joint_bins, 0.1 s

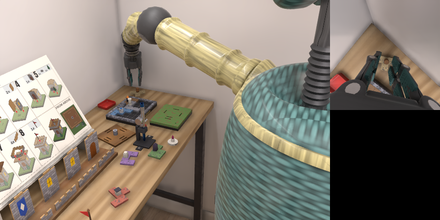R joints 107 15 -46 53 41 -58 15, 873 -747 890, 6 -15 -99, -90 -44 1, 31. Torso joints 618. Base. Camera 43 556 1574, 40 -78 -49, -90 -44 -3

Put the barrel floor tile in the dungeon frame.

128 129 129 127 128 129 125 70 128 128 128 128
